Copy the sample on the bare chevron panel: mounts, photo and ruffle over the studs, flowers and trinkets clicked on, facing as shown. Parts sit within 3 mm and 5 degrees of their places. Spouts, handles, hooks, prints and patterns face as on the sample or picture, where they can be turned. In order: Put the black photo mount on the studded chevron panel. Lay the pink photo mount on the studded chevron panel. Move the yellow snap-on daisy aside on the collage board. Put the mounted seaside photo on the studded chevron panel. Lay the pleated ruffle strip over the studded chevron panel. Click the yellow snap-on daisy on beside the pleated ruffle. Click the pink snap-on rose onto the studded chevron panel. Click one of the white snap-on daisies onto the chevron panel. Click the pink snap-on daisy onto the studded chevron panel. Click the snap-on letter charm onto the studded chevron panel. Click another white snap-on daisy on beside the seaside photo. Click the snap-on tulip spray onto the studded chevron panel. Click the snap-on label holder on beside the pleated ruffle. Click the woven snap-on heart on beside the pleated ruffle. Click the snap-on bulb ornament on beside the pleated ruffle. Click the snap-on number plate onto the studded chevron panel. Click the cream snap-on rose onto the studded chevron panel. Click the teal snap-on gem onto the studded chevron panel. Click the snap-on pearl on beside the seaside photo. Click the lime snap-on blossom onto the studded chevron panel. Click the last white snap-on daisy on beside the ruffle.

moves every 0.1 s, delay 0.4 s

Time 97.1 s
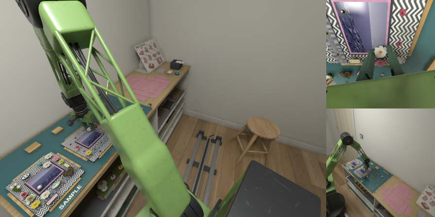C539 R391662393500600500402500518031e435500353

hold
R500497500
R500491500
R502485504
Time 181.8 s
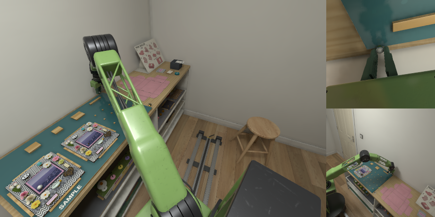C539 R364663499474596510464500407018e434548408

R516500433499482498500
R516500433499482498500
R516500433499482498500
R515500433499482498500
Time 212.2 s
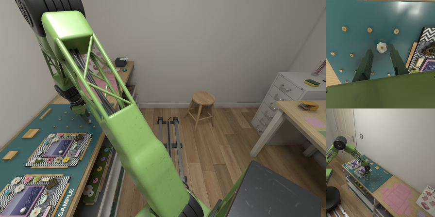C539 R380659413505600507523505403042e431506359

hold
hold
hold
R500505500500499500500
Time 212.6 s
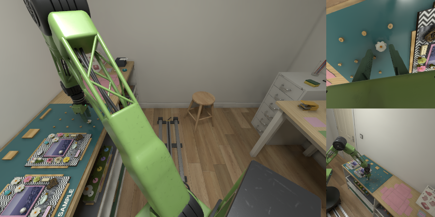C539 R380658413500600500501500400042e433506361

R500510499
R500513499500499500500
R500513500
R500511500
R500507500
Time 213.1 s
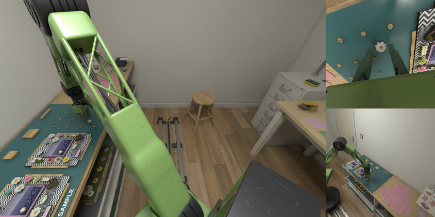C539 R380660413500600500502500400042e433507362

R500502500
hold
R500500500500500500485
hold
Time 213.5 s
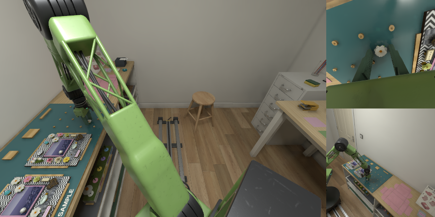C539 R380665413500600500503500400042e430509364

hold
hold
hold
hold
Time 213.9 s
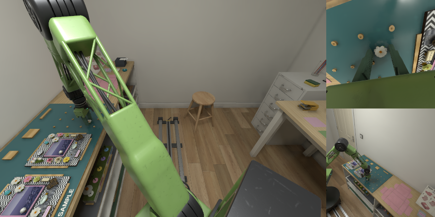C539 R380665413500600500503500400039e430510364

hold
hold
R500494497500501500500
R500488493500504500500
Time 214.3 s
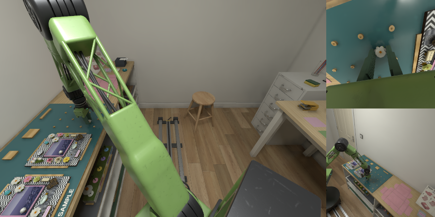C539 R380665413500600500503500400028e430510364

R501478480500510500500
R501474466500517500500
R501479451500524500500
R502490443500529500500
R502497438500531499500
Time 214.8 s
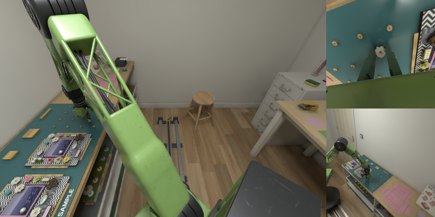C539 R380663411500600500500500400027e431508362

R502498437499532500500
R501500438499532500500
R502501440499531500500
R502503446500528500500
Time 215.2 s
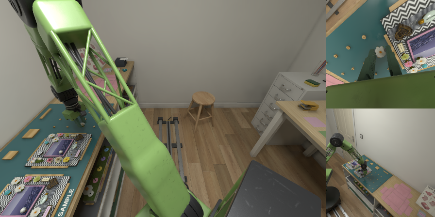C539 R381655393500600500468500405027e434499348

R502506455499523500500
R501508471499515500500
R500508486499507500500
R500505495
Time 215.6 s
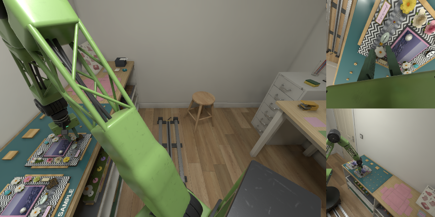C539 R381654366500600500429500430027e433493333

R499502498500501500500
hold
hold
hold
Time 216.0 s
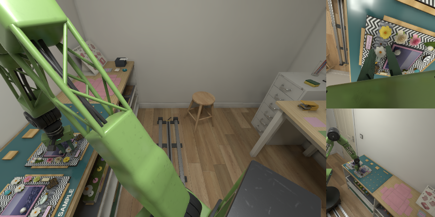C539 R382657353500600500414500449028e431492327

hold
hold
R500500501
hold
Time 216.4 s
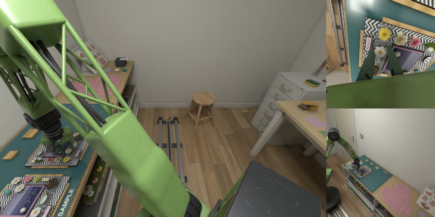C539 R382658352500600500414500450031e430493327

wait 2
R500504500
R500508500500501500500
R500510500
R500509500
R500509500
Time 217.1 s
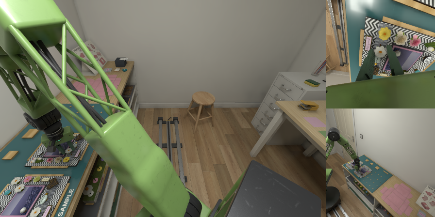C539 R382658353500600500414500450031e430493327

R500510500
hold
hold
R500502500
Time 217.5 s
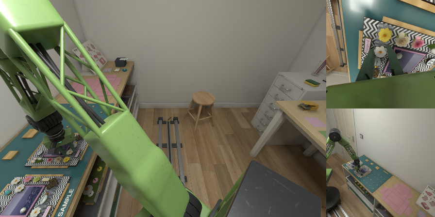C539 R382661353500600500413500451032e428495328

R500500500
hold
hold
R500500501500500500510
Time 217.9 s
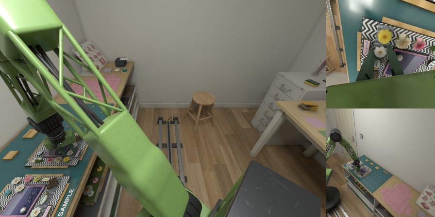C539 R382663352500600500413500451031e426496329

R500500501500500500507
hold
hold
R500497500
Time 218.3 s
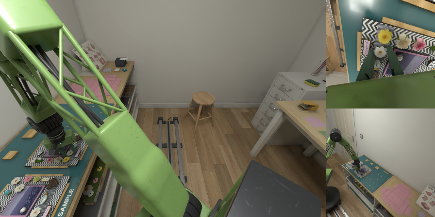C539 R382663352500600500413500451031e427496329

R500492500
R499482500500500500540
R496470499500500500540
R488460498500500500540
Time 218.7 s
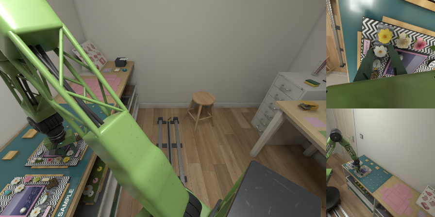C539 R382663352500600500413500451038e427496329

R478456497500500500540
R470457497500500500540
R468458497500500500540
R473465497500500500540
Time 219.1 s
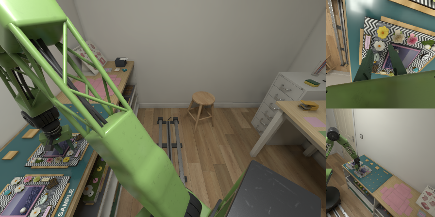C539 R380653352500600500413500451038e432492326

R483477498500500500530
R492489500
R497496500
hold
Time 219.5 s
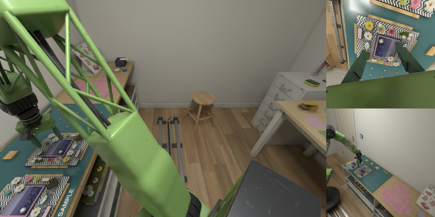C539 R368635351500600500413500450081e439486318

hold
hold
hold
hold
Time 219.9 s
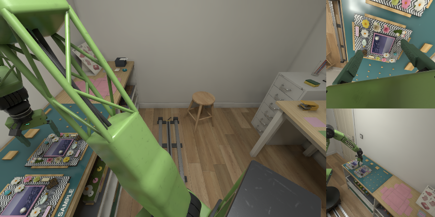C539 R365630351500600500413500451104e440485316

hold
hold
hold
hold
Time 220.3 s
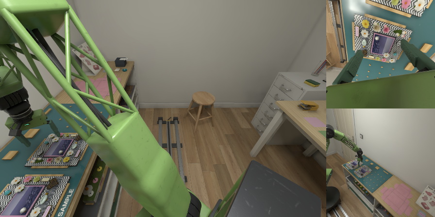C539 R365630351500600500413500451104e440485316

hold
hold
hold
hold
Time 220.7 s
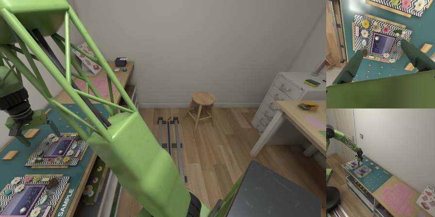C539 R365630351500600500413500451104e440485317

done
